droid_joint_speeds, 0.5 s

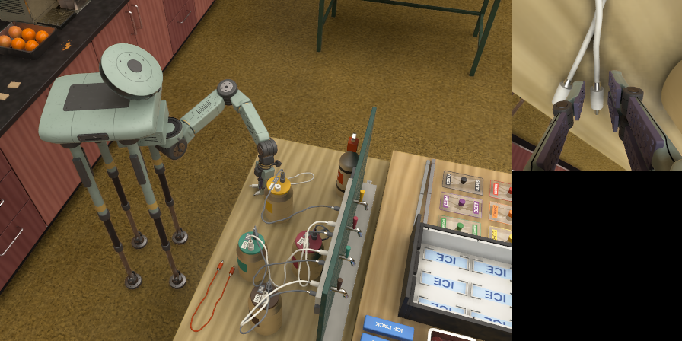R joints -46 106 95 116 69 78 -96, 626 -111 31, -12 -7 -99, 49 -87 0, 27. Torso joints 542. Base. Camera 603 -1601 1822, 0 67 -75, 100 -4 -4

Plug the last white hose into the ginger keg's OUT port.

[0.01, -0.02, 0.03, 0.00, 0.03, -0.03, -0.01, 0.77, 0.000, 0.000, 0.000, 0.000]
